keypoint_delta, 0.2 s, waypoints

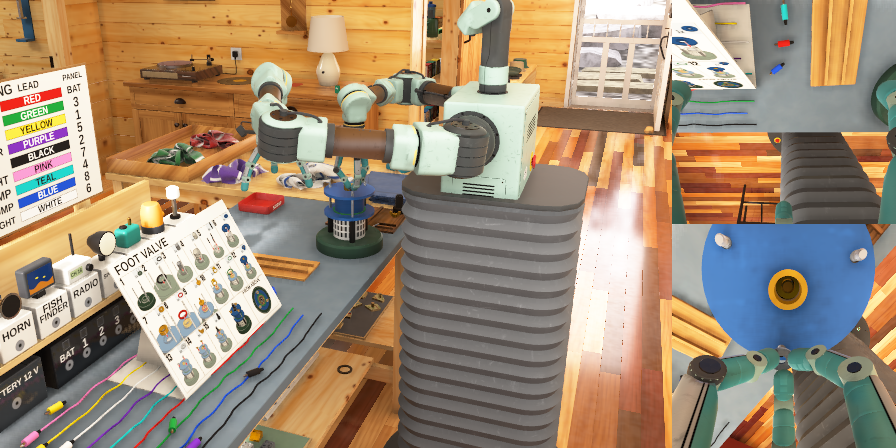R 41 610 1868, -1 100 2, 96 2 -29, 10, tips 0 -13 144, 11 6 144, -12 6 144. L -153 518 1631, 0 100 0, -13 0 99, 142, tips 0 88 144, 76 -44 143, -76 -44 143. Base. Camera 1601, 0 36 93, 100 1 0

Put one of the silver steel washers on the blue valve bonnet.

R500502499510501499491500505t500502499i496498498m504498498 L500500500i500500500m500500500 B500500500
